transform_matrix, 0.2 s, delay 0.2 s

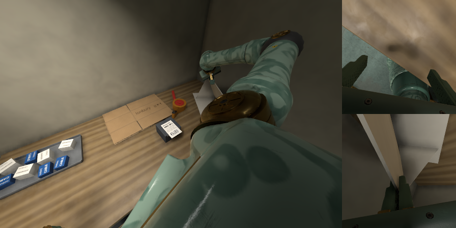R 194 -817 247, -9 -65 -76, 71 49 -50, 3. L 373 172 94, 0 0 -100, 0 -100 0, 110. Base. Head -60 45. Camera 75 -71 623, 35 -61 -71, -87 -50 0
right matrix: -0.698 0.711 -0.088 0.194 0.584 0.493 -0.645 -0.817 -0.415 -0.502 -0.759 0.247; gripper: 0.003
left matrix: 1.000 0.000 -0.001 0.373 0.000 -1.000 0.000 0.172 -0.001 0.000 -1.000 0.094; gripper: 0.110
base: 0.000 0.000 0.000
head: -1.047 0.786

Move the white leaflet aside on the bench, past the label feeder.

right matrix: -0.698 0.711 -0.089 0.195 0.584 0.493 -0.645 -0.817 -0.415 -0.502 -0.759 0.247; gripper: 0.043
